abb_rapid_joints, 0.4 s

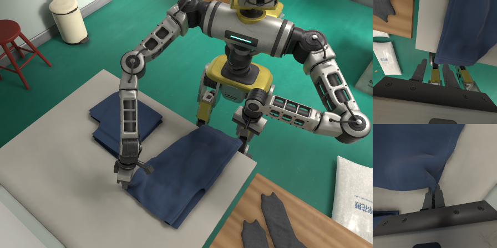R joints 75 21 -108 49 -101 49 -73, 624 -219 29, 32 -6 -95, 89 36 28, 3. L joints 72 44 -89 134 -108 91 78, 291 128 157, 1 0 -100, -20 -98 -1, 40. Torso joints 463. Base. Camera 904 156 1052, -52 -23 -82, -43 90 2
T_ROB_R: MoveAbsJ [74.7,21.5,-107.8,49.1,-101.2,49.1,-73.1], vmax, fine, tool0;
T_ROB_R: g_MoveTo 2.9;
T_ROB_L: MoveAbsJ [72.3,44.1,-88.8,133.9,-107.6,91.0,78.1], vmax, fine, tool0;
T_ROB_L: g_MoveTo 39.5;
Set_torso [463.1];
Set_base [0.0,0.0,0.0];

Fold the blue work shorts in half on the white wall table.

T_ROB_R: MoveAbsJ [73.8,21.3,-107.8,47.3,-101.5,47.4,-74.3], vmax, fine, tool0;
T_ROB_R: g_MoveTo 5.2;
